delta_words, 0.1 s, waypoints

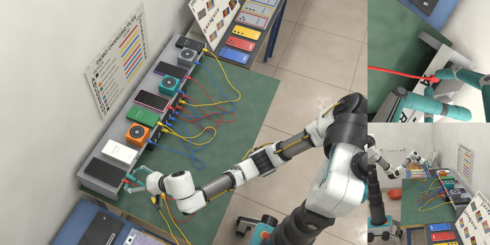R -222 1264 556, -69 66 31, -60 -75 26, 46, tips 0 53 154, 15 9 199, -15 9 199. Base. Camera 1385, -1 83 55, 100 1 0

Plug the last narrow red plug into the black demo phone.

R left 1 down 7 away 1 tipaway 2 tipleft 5 open 1i500499500m500500500 B500500500
